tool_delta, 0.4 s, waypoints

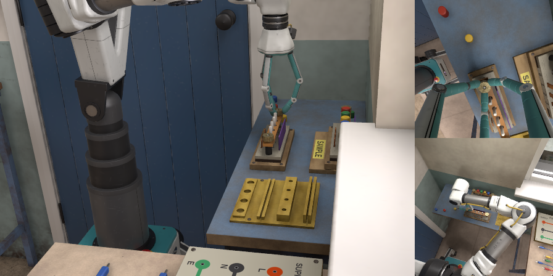R 138 491 1249, 0 100 0, 43 0 -90, 17, tips 0 -14 201, 15 6 201, -12 9 201. Base. Camera 569, -3 41 91, 100 7 0

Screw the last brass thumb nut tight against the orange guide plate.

R501502501500500553485t500511494i479500493m508487494
